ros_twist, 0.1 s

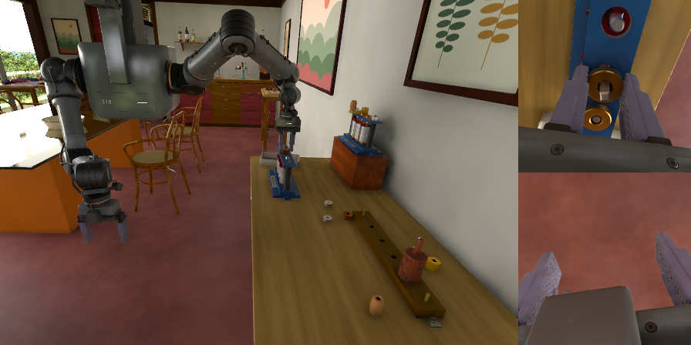R 461 42 783, 0 0 -100, 0 -100 0, 94. L 101 624 965, 1 0 -100, 1 -100 0, 32. Base. Camera 1138 466 1303, -92 4 -40, 3 100 4

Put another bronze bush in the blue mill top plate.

right_twist: {linear: {x: 0.000, y: 0.000, z: 0.000}, angular: {x: 0.00, y: 0.00, z: 0.00}}
right_gripper: {position: 0.094}
left_twist: {linear: {x: -0.003, y: -0.003, z: -0.027}, angular: {x: 0.00, y: 0.00, z: 0.00}}
left_gripper: {position: 0.021}
cmd_vel: {linear: {x: 0.000, y: 0.000}, angular: {z: 0.00}}
